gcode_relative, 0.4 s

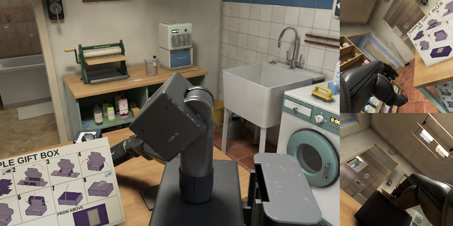R 616 -686 82, 57 -71 -41, 25 -32 91, 0, tips 13 34 104, 18 44 106, 3 44 105, -11 42 102, -24 40 91. L 504 154 193, 38 -19 -91, -81 41 -42, 48, tips 13 -9 104, 17 -70 105, 3 -70 105, -11 -71 103, -23 -72 92. Base. Camera 27 466 765, 14 -90 -41, -99 -14 -3

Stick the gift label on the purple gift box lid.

T1 G91 G1 X-5.4 Y6.9 Z54.3 A0.0 B0.0 C0.0 S0.3
T2 G91 G1 X0.0 Y0.1 Z0.0 A0.0 B0.0 C0.0 S47.8
